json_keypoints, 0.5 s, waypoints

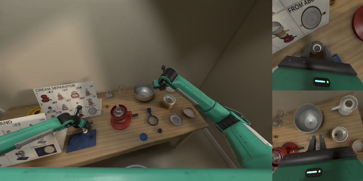R 657 -155 258, 48 8 -88, 16 -99 0, 13. L 494 386 34, 40 -20 -89, -44 -90 0, 42. Base. Camera 136 2 763, 70 0 -72, 1 -100 0
{"right": {"points": [599.8, -164.1, 363.2, 654.1, -138.3, 258.1, 659.6, -171.2, 258.1]}, "left": {"points": [446.1, 409.3, 141.4, 480.4, 357.7, 34.0, 508.0, 413.4, 34.1]}, "base": [0.0, 0.0, 0.000]}

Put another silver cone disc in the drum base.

{"right": {"points": [599.5, -164.5, 363.3, 653.9, -138.5, 258.2, 659.4, -171.4, 258.1]}, "left": {"points": [445.8, 409.8, 136.7, 486.0, 370.0, 29.3, 502.1, 402.4, 29.4]}, "base": [0.1, -0.2, 0.000]}
